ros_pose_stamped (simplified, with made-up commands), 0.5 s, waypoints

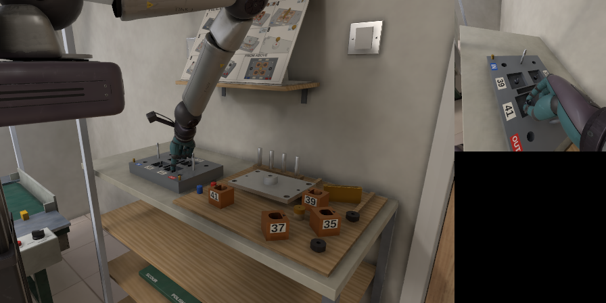R 399 284 51, -20 15 -97, 55 83 2, 2, tips 15 35 124, 16 59 125, 6 45 63, -10 43 56, -22 42 51. Base. Camera -9 -557 380, 58 76 -29, 80 -60 -1
pose: {position: {x: 0.3989, y: 0.2845, z: 0.0507}, orientation: {x: -0.286, y: -0.950, z: -0.043, w: 0.117}}
gripper: {position: 0.0018}
thumb: {thumb_x: 0.0148, thumb_y: 0.0353, thumb_z: 0.1242}
index: {index_x: 0.0157, index_y: 0.0587, index_z: 0.1253}
middle: {middle_x: 0.0061, middle_y: 0.0455, middle_z: 0.0629}
ring: {ring_x: -0.0101, ring_y: 0.0425, ring_z: 0.0561}
little: {little_x: -0.0219, little_y: 0.0419, little_z: 0.0511}
base: {forward: 0.0000, left: 0.0000, turn_left: 0.000}

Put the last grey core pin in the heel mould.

pose: {position: {x: 0.3995, y: 0.2847, z: 0.0451}, orientation: {x: -0.286, y: -0.950, z: -0.043, w: 0.117}}
gripper: {position: 0.0003}
thumb: {thumb_x: 0.0159, thumb_y: 0.0504, thumb_z: 0.1191}
index: {index_x: 0.0177, index_y: 0.0444, index_z: 0.1200}
middle: {middle_x: 0.0061, middle_y: 0.0455, middle_z: 0.0628}
ring: {ring_x: -0.0106, ring_y: 0.0421, ring_z: 0.0566}
little: {little_x: -0.0215, little_y: 0.0419, little_z: 0.0513}
base: {forward: -0.0001, left: -0.0002, turn_left: 0.000}
